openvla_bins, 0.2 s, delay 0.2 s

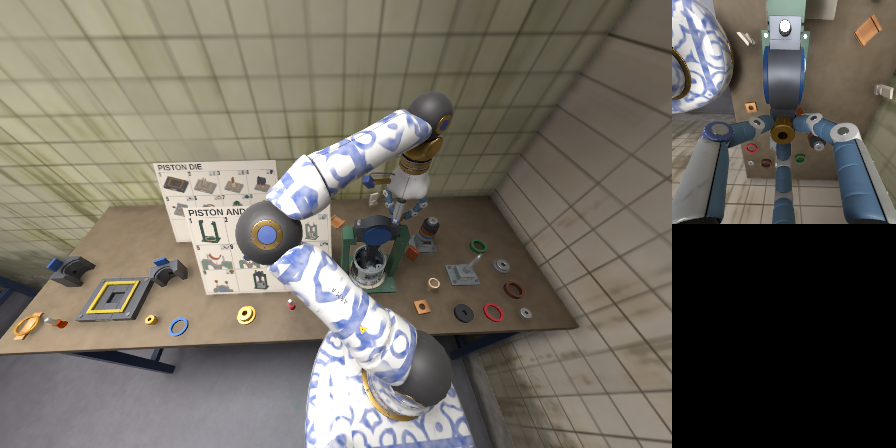R 161 -23 574, 1 64 77, 44 -70 57, 25, tips 0 -22 145, 17 10 145, -17 9 145. Base. Camera 752, 0 -63 -77

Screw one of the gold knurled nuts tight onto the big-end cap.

128 128 128 126 75 65 59 128 130 129 127 127 129 130 128 129 128 128 128
